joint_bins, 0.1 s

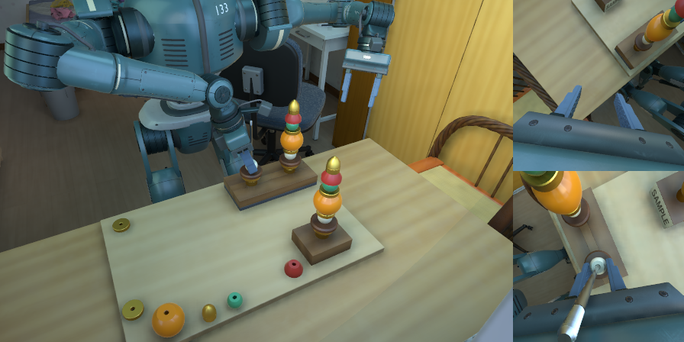R joints 105 20 -114 121 -96 48 23, 338 28 890, 7 34 -94, 98 -19 0, 28. L joints 117 110 -107 133 -80 80 -25, 306 357 968, 27 -32 -91, -77 -64 0, 60. Torso joints 361. Base. Camera 958 -255 1404, -71 34 -62, 44 90 0

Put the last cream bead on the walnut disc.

128 128 128 128 128 128 128 42 128 128 128 128 128 128 128 139 128 128 128 128
